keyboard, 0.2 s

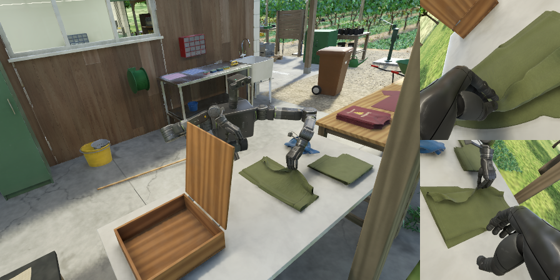R 81 729 1328, 0 100 0, 95 0 -33, 50, tips 15 14 124, 21 79 125, 4 79 125, -13 80 122, -27 82 109. L 420 913 1281, -6 99 -11, 79 11 60, 0, tips 15 -42 124, 22 -53 126, 2 -48 126, -13 -47 121, -28 -49 110. Base. Camera 982, -4 47 88, 100 9 0

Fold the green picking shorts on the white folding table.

L> d7 f3 w6 k2 j3
